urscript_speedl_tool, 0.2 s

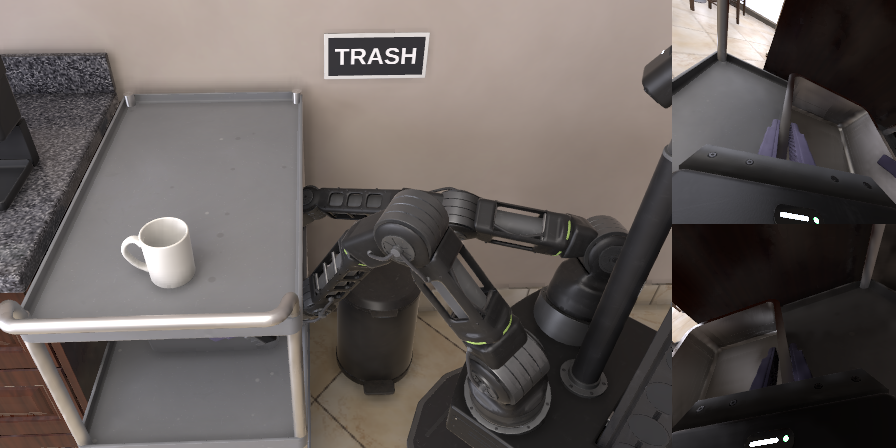R -269 983 1069, -84 53 -9, -4 10 99, 21. L -250 984 825, -85 52 9, -3 -23 97, 17. Camera 1573, 0 64 77, 100 0 0

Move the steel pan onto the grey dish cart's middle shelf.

speedl(in_tool([-0.003, 0.000, -0.001, 0.00, 0.00, 0.00]), a=5) # right
rq_move(167) # right
speedl(in_tool([0.000, 0.000, 0.000, 0.00, 0.01, -0.01]), a=5) # left
rq_move(167) # left
